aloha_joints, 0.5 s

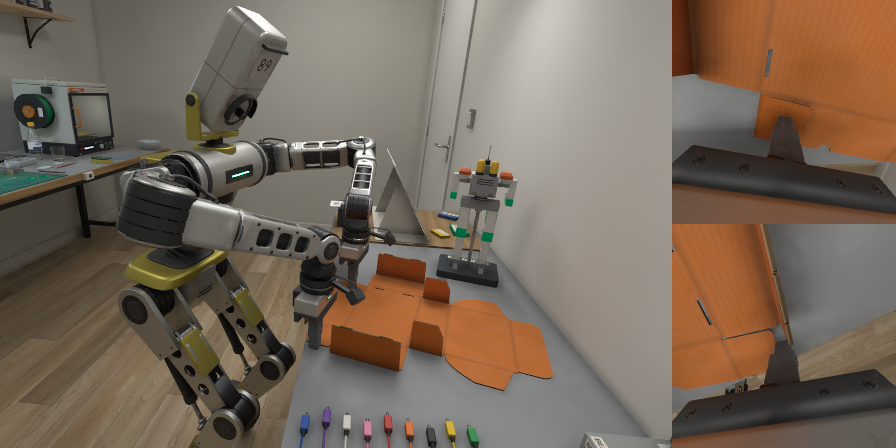R joints 103 46 -119 111 -89 69 -118, 406 -199 13, 0 -1 -100, 1 -100 1, 0. L joints 99 23 -111 104 -86 71 -101, 403 59 20, 0 0 -100, 1 -100 0, 0. Torso joints 310. Base. Camera 637 -805 488, -30 90 -33, 94 34 6
[1.720, 0.409, -1.931, 1.809, -1.505, 1.246, -1.768, 0.00, 1.803, 0.810, -2.076, 1.945, -1.547, 1.211, -2.057, 0.00, 0.310, 0.000, 0.000, 0.000]

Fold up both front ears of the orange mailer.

[1.697, 0.400, -1.947, 1.794, -1.521, 1.227, -1.771, 0.00, 1.854, 0.806, -2.029, 1.953, -1.476, 1.270, -2.063, 0.00, 0.308, 0.000, 0.000, 0.000]
